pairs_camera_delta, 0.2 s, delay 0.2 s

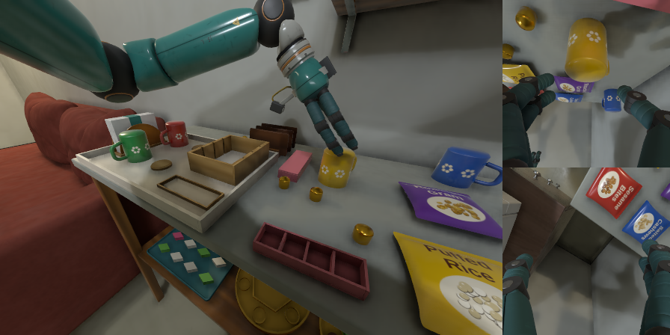R 425 -2 -55, 0 89 46, -12 -46 88, 126, tips 0 -75 146, 12 74 147, -12 74 147. L 171 -59 316, 58 80 14, 39 -43 81, 75, tips 0 47 145, 12 -46 147, -12 -46 147. Base. Head 44 28. Camera 194, 0 -88 -47

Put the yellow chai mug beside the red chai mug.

R: position x=+0 y=+0 z=+0 thumb thumb_x=+0 thumb_y=+0 thumb_z=+0 index index_x=+0 index_y=+0 index_z=+0 middle middle_x=+0 middle_y=+0 middle_z=+0 | L: position x=+1 y=+31 z=+16 rotation rx=+3.6 ry=-4.3 rz=+7.1 grip=+1 thumb thumb_x=+0 thumb_y=+0 thumb_z=+0 index index_x=+0 index_y=-1 index_z=+0 middle middle_x=+0 middle_y=-1 middle_z=+0 | base forward=+0 left=+0 turn_left=+0.0 | head pan=-0.1 tilt=+0.0
